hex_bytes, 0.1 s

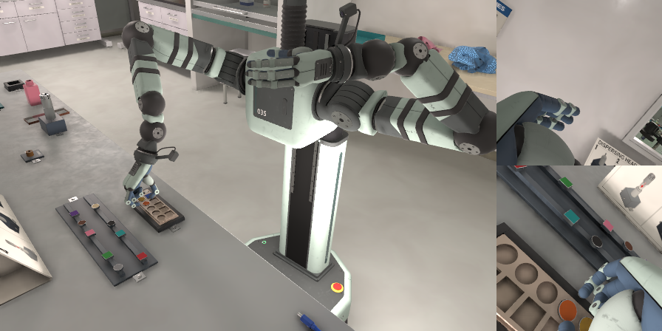R -285 649 876, 20 98 -2, -74 14 -66, 18, tips 14 18 91, 14 60 91, 6 37 58, -8 34 52. L 26 191 668, -93 4 36, 36 2 93, 81, tips 13 10 103, 18 -89 104, 3 -89 105, -11 -90 102. Base. Camera 670, 0 52 86, 100 0 0

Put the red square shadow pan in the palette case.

83980E7BA800800800C528008008008008008008008008008007F680D800800800800800800000800800800800800800800800800800800800800800800
